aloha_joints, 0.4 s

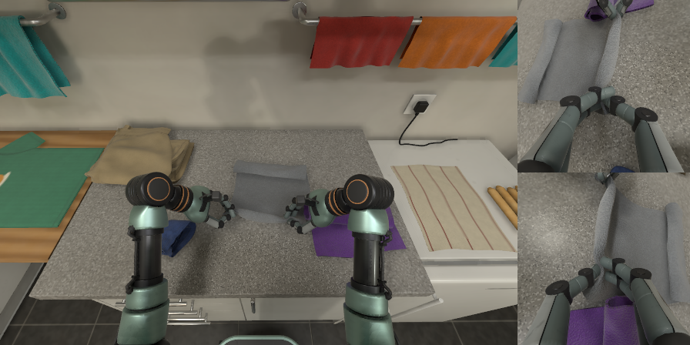R joints 1 -7 123 26 -108 6, 440 -91 211, 23 53 -82, 96 0 27, 0, tips 0 -11 146, 12 3 148, -12 8 146. L joints 3 -5 119 33 -104 7, 453 80 212, 22 -60 -77, -96 0 -28, 0, tips 0 5 144, 12 7 142, -12 -8 146. Torso joints 781. Base. Head 0 50. Camera 129 0 778, 64 0 -77, 0 -100 0
[0.050, -0.089, 2.077, 0.578, -1.816, 0.130, 0.00, 0.000, 0.005, 0.144, 0.012, 0.007, 0.142, -0.012, -0.008, 0.146, 0.022, -0.130, 2.142, 0.454, -1.877, 0.112, 0.00, 0.000, -0.011, 0.146, 0.012, 0.003, 0.148, -0.012, 0.008, 0.146, 0.781, 0.000, 0.000, 0.000, -0.002, 0.878]

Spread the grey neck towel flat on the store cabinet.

[0.133, -0.107, 2.100, 0.555, -1.840, 0.140, 0.00, 0.000, -0.022, 0.126, 0.012, 0.020, 0.133, -0.012, 0.016, 0.134, 0.105, -0.139, 2.173, 0.441, -1.913, 0.119, 0.00, 0.000, 0.005, 0.139, 0.012, -0.012, 0.140, -0.012, -0.004, 0.141, 0.781, 0.000, 0.000, 0.000, -0.002, 0.876]
